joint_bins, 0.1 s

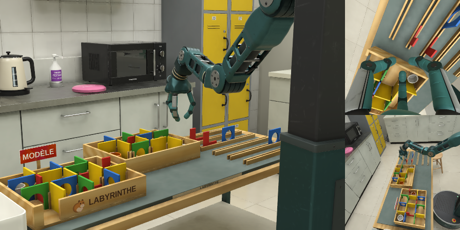R joints 2 42 66 8 -67 160, 674 -14 139, 5 -9 -99, -96 -28 -3, 33, tips 0 -26 153, 21 12 152, -21 12 152. Torso joints 716. Base. Camera -803 724 486, 88 -42 -20, -43 -90 0

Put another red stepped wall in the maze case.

132 128 123 127 135 122 58 128 128 128 128 128 128 128 128 128 128 128 128 128
